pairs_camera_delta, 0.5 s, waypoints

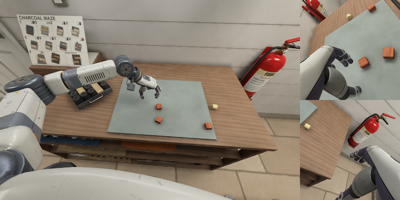R 569 112 341, 0 62 79, 21 -77 60, 96, tips 15 -12 123, 21 106 124, 4 106 125, -13 107 122, -28 104 102. L -3 -21 641, -1 62 79, -99 13 -11, 58, tips 15 -10 124, 23 -83 125, 6 -84 126, -10 -40 66, -22 -39 59. Base. Head 12 52. Camera 600, 0 -61 -79

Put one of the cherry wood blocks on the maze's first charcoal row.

R: position x=+0 y=+0 z=+0 rotation rx=+0.1 ry=-0.1 rz=+0.0 | L: position x=+54 y=+40 z=+31 rotation rx=+0.0 ry=+2.0 rz=+1.7 grip=+1 thumb thumb_x=+0 thumb_y=+0 thumb_z=+0 index index_x=+0 index_y=-1 index_z=+0 middle middle_x=+0 middle_y=+0 middle_z=+0 ring ring_x=+0 ring_y=+0 ring_z=+0 little little_x=+0 little_y=+0 little_z=+0 | base forward=+0 left=+0 turn_left=+0.0
